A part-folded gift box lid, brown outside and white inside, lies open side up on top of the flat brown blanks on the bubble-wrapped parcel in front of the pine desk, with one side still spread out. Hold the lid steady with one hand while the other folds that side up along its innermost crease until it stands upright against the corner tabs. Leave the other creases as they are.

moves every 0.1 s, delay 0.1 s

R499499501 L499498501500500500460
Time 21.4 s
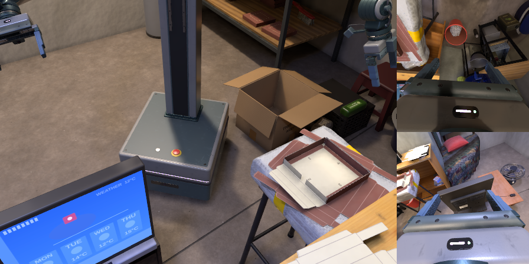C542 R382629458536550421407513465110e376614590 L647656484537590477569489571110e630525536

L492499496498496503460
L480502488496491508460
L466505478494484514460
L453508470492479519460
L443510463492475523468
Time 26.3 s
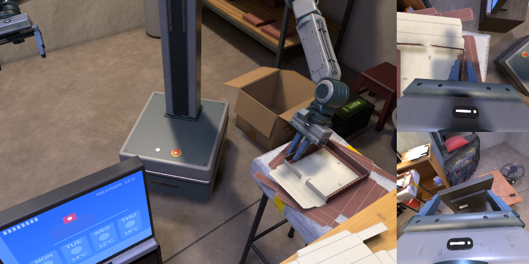C542 R382629458536550421407513465110e376614590 L571693433464591478447500585015e577603525

L500499501500500500497
hold
L499498501500500500497
hold
hold
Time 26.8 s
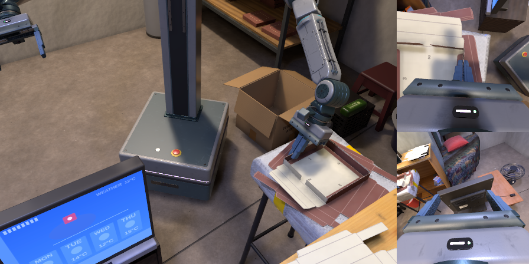C542 R382629458536550421407513465110e376614590 L571693433464591478447499585001e577603525

hold
L499488501
L497478501
L494469501
L490469501
L491478502
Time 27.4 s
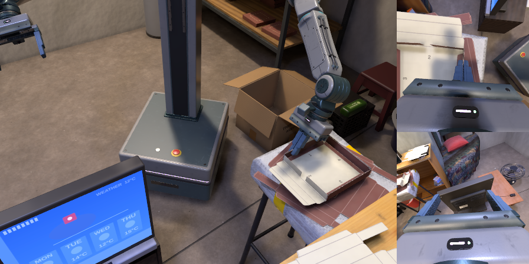C542 R382629458536550421407513465110e376614590 L570687433464591478447499585001e581603529

hold
L498495501
hold
hold
hold
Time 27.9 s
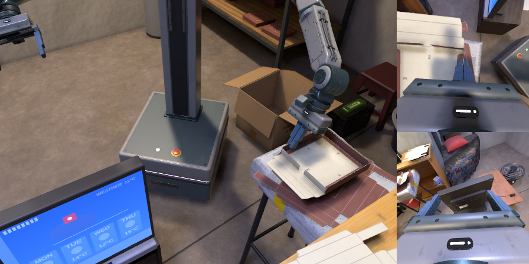C542 R382629458536550421407513465110e376614590 L568683433464591478447499585001e582603530

R512503497505502489500 L491487502500504500500
R524508492511503478500 L481476502500507500500
R538513487518505467500 L468464503499511500500
R545515484523506461460 L461459504500513500500
R549516483528506459460 L454457504500514500500
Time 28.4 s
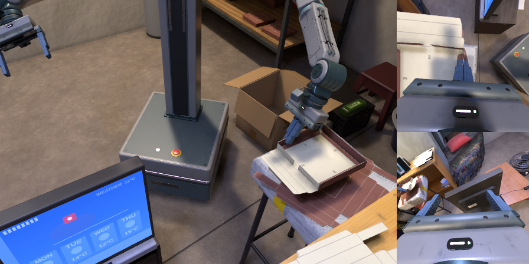C542 R388632456544550425411534470110e380615585 L563677433462591480453499588001e583602531

R550516483530506459460 L451457505500515500500
R550515484533505461500 L449460505500515500500
R550515485535505463500 L447462505500515500500
R551515485537505465460 L446465505500515500500
R551515485538505467460 L444467506500515500500
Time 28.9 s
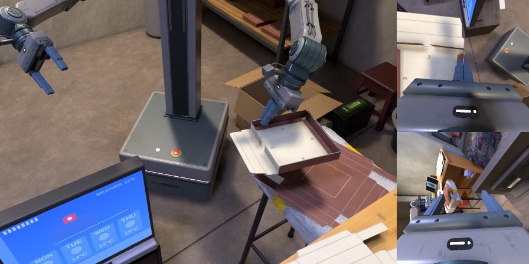C542 R411640448569547444450586510066e396618565 L541659435459591490474500597001e575606530

R550515485540504469460 L443470506500515500500
R550514486541503471463 L442471506500515500500
R549513487543502473500 L441474506500515500500
R550513487545502475500 L440476505500514500500
R550512488546501478500 L439479506500514501500
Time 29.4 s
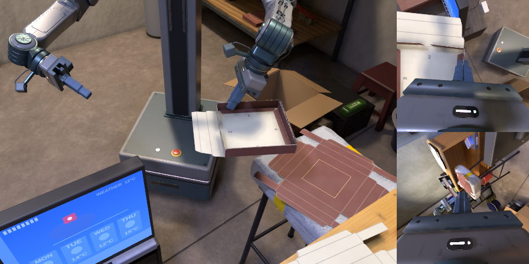C542 R431646442584540464486581558000e405615550 L520648437458591498494500600001e561611526

R550512488547500480500 L439482506500514501500
R549510490546499483500 L441486506500514500500
R547508491545499486500 L444489506500514500500
R540505495538498489500 L452493505500512500500
R532502498530498493500 L462495504500509500500
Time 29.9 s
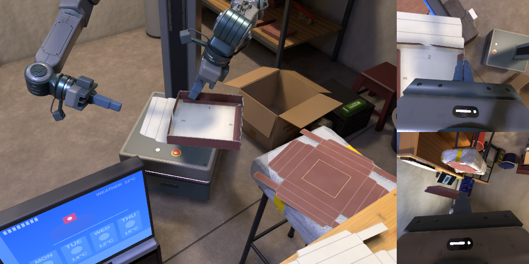C542 R453651436595530491503522598000e412602524 L493642439458591507516499599001e533614520

R520500501519499496500 L477497503500505500500
hold
hold
L500498502
hold
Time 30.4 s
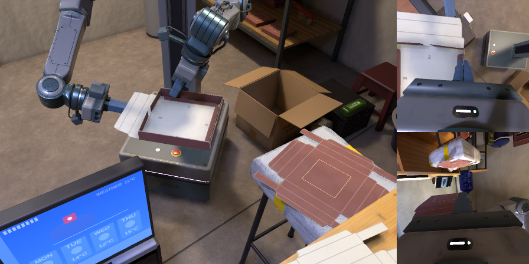C542 R460652436597526498502500600000e414598519 L485641439459591510522499598001e527614519

hold
hold
hold
R499497502
hold
hold
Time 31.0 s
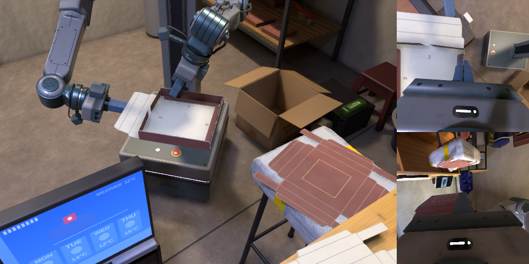C542 R460652436596526498502500600000e414598519 L485641439459591510522499598001e527614519

hold
R510495498
R520490495500499500500
R525482495
R521477496
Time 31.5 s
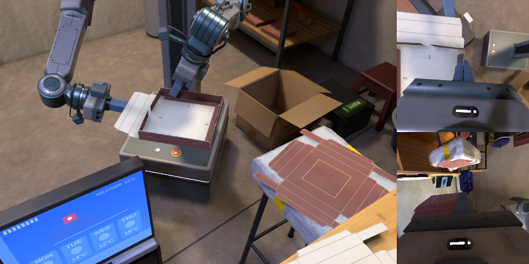C542 R464650435597526498502500600000e416597518 L485641439459591510522499598001e527614519

R513478499
R508481499
R506485500
R507488499
R508491499
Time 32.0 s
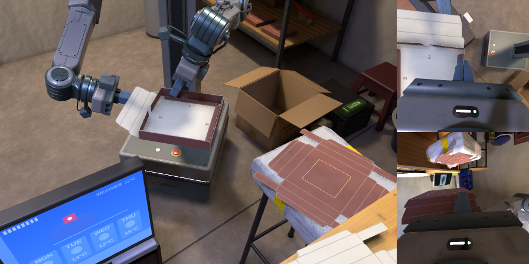C542 R469643434596526499501500600000e420599520 L485641439459591510522499598001e527614519

R509493499
R510495499
R510497499
hold
R502499501
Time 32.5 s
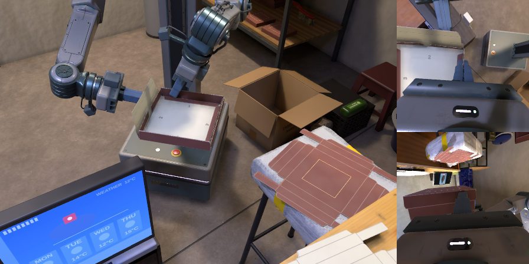C542 R473641433596526499501500600000e423598519 L485641439459591510522499598001e527614519

R492498503
R485498505
R485498505
R491498504
hold
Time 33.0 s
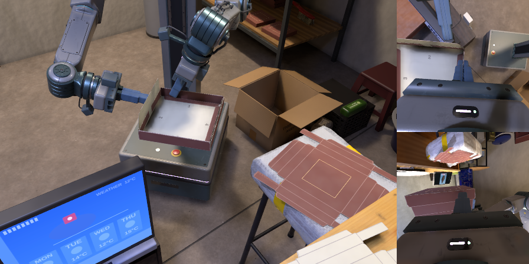C542 R469641433596526499501500600000e421599521 L485641439459591510522499598001e527614519

hold
hold
R492497501 L516500499499496500500
R483495501499500499540 L534501498499491500500
R473493502499500500540 L553505497500486500500
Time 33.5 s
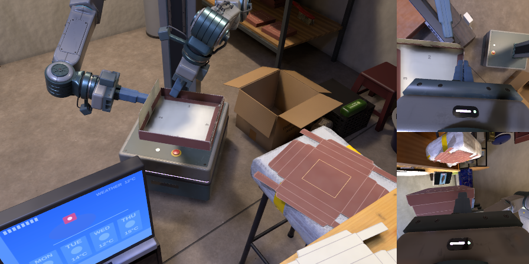C542 R468641433597526499501500600000e420599521 L487641439459591509520500598001e531614520

R470491502500500500540 L563508496500483500500
R469491502500500500540 L568513496500482500500
R470492502500500500540 L568516495500482500500
R474493502500500500540 L567519496500482500500
R479494502500500500540 L566522495500481500500
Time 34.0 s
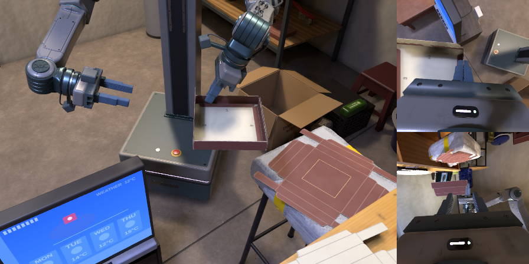C542 R456638434597526499502500600064e413600522 L514646437458591499496499600001e559612525

R487496501500500499535 L565526496499481500500
R494497501 L564528496499481500500
R498498501 L563531496499482499500
L562533496500482499500
L559537496500481499500
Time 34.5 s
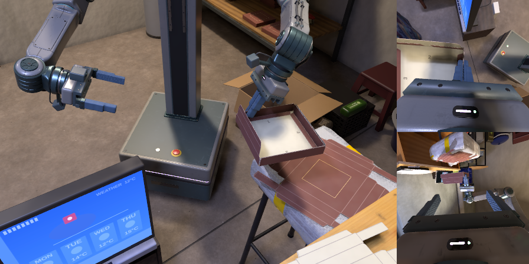C542 R452637434597526499502500600110e411600522 L541658435460591487469500595001e579605532

L557539496500482500500
L554543497499485500500
L551546498499489499500
L543548498499493499500
L533547499
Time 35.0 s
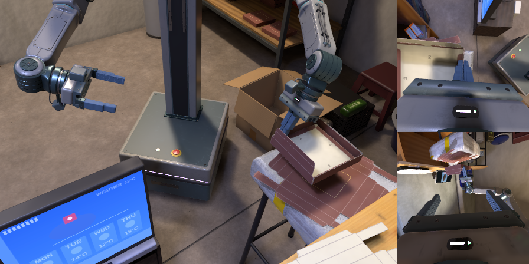C542 R452637434597525499502500600110e410600522 L564676433463590479449499586001e583602532

L520541500
L510533500
L503523501
L500515501
L499507501
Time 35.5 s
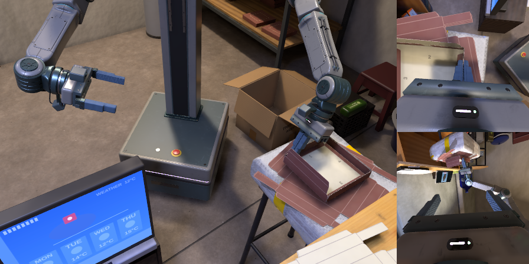C542 R452637433597525499502500600110e410600522 L571691433464590478448500585001e579603526

hold
hold
hold
L500499502500500500519
hold
hold
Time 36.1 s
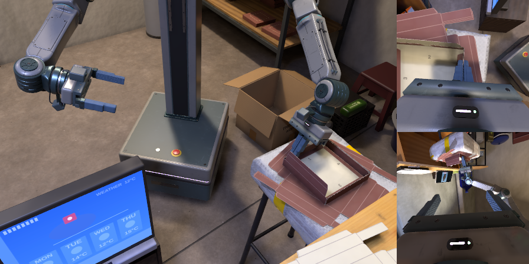C542 R452637434597525499502500600110e410600522 L571693433464591478448500585001e578604525

hold
hold
hold
L501493502500500500525
L505484504
L510472507500500500540
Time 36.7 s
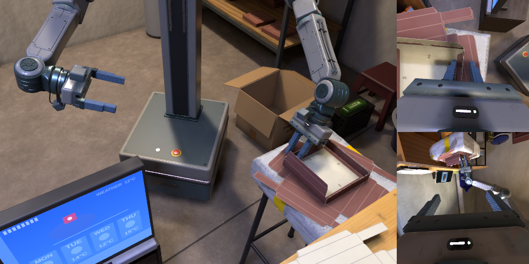C542 R452637434597525499502500600110e411600522 L572693433464591478448500585045e579603526

L514460509500500500540
L516454511500500500540
L516450511500500500525
L514453511
L512459509
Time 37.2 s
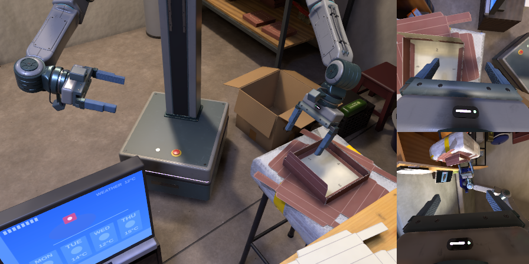C542 R452637434597525499501500600110e410600522 L578677436465591478447500585110e593596535

L508470507
L504482504
hold
hold
hold
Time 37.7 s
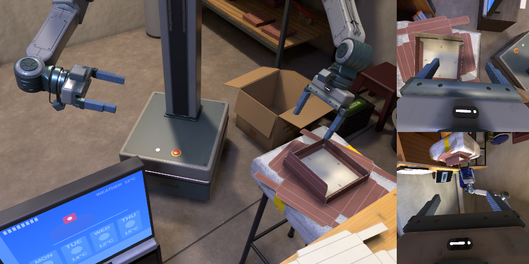C542 R452637434597525499502500600110e410600521 L581667439464591478447500585110e599592538

L500498501
hold
hold
hold
hold
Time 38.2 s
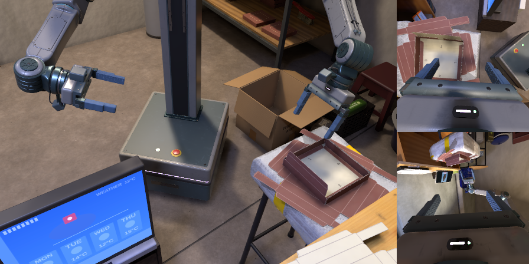C542 R452637434597525499502500600110e410600521 L581667439464591478447500585110e599592538

hold
hold
hold
hold
hold
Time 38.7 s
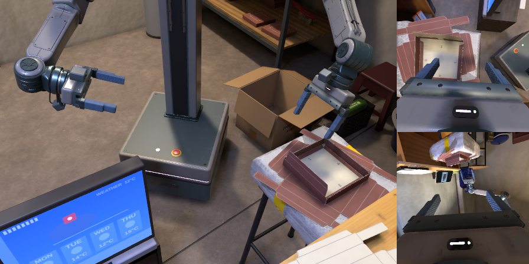C542 R452637434597525499502500600110e410600521 L581667439464591478447500585110e599592538

done
